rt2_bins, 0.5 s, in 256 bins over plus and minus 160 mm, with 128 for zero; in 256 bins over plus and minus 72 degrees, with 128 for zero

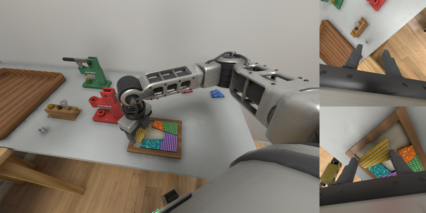R 358 -69 58, 0 0 -100, 52 -85 0, 72. L 424 190 332, 37 -2 -93, -93 7 -37, 46. Base. Head -26 49. Camera 111 -34 478, 59 -29 -75, -44 -90 0

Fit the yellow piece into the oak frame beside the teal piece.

0 126 133 120 128 128 126 111 128 128 128 128 128 128 148 128 128 128 128 128
